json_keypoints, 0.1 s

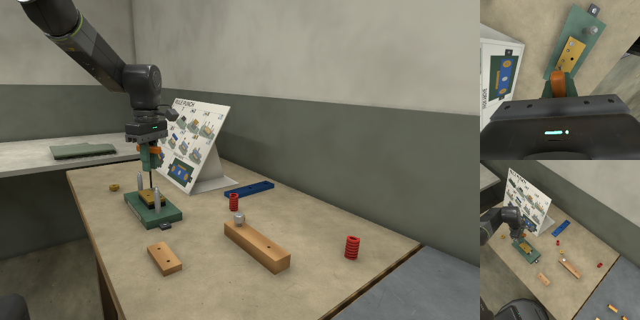R 391 421 115, 0 0 -100, -73 -69 0, 16. Base. Camera 330 -331 342, 38 88 -28, 92 -39 2
{"arm": {"points": [391.1, 421.3, 235.1, 403.9, 433.5, 115.0, 377.6, 408.6, 115.1]}, "base": [0.0, 0.0, 0.000]}

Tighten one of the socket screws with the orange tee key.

{"arm": {"points": [391.6, 421.3, 234.4, 399.8, 426.1, 114.4, 382.6, 415.9, 114.4]}, "base": [0.0, -0.1, 0.000]}
